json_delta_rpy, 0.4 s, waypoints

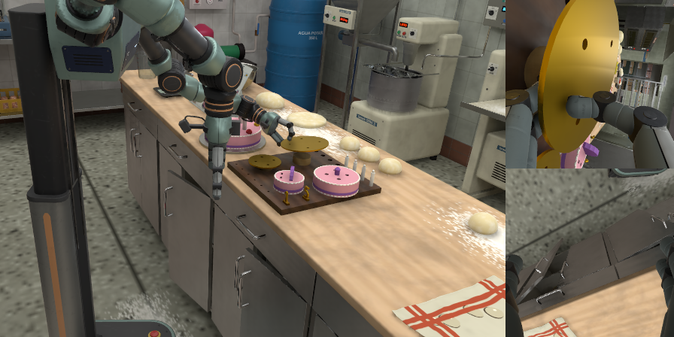R 360 -359 266, 0 0 -100, 0 100 0, 126, tips 0 -75 146, 12 74 147, -12 74 147. L 655 324 102, 76 -56 -33, 26 -20 95, 0, tips 0 -10 121, 12 -20 148, -12 -20 149. Base. Camera 343 -1317 727, 9 91 -41, 100 -7 6

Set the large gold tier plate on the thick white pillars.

{"right": {"position": {"x": -0.9, "y": 0.2, "z": 0.4}, "rotation": {"roll": 0.0, "pitch": -0.1, "yaw": 0.0}}, "left": {"position": {"x": -10.7, "y": 0.7, "z": 52.0}, "rotation": {"roll": 1.8, "pitch": 3.0, "yaw": 8.6}, "thumb": {"thumb_x": 0.0, "thumb_y": -1.8, "thumb_z": -1.4}, "index": {"index_x": 0.0, "index_y": 6.7, "index_z": -2.0}, "middle": {"middle_x": 0.0, "middle_y": 5.4, "middle_z": -1.3}}}
